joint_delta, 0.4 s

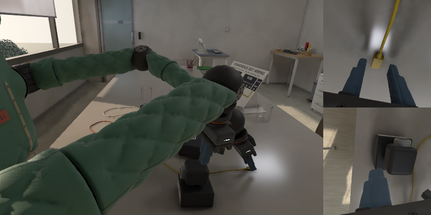R joints 97 47 -86 96 -76 93 -151, 812 -236 192, -6 17 -98, -36 92 18, 0. L joints 102 11 -119 68 84 -57 69, 1037 -24 27, 46 6 -89, -10 99 1, 34. Torso joints 493. Base. Camera 696 -714 516, 1 93 -36, 100 0 1

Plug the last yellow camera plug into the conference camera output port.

L492498499497492505504500 B500500500
